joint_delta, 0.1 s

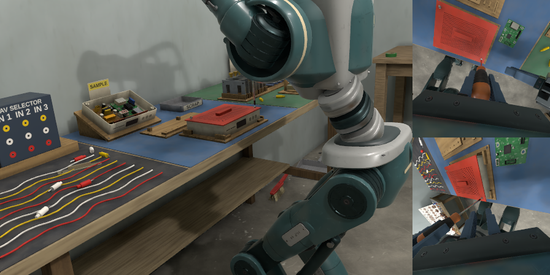R joints 89 80 -88 124 -51 71 -147, 319 -201 148, -17 66 -73, 0 -74 -67, 21. L joints 129 -5 -101 95 -51 75 98, 298 -112 211, -1 1 -100, 12 -99 -1, 29. Torso joints 289. Base. Camera -394 969 376, 61 -73 -31, -78 -62 -8

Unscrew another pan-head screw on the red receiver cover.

R499500499500499499499500 L453506539498449534234471 T501 B500500500
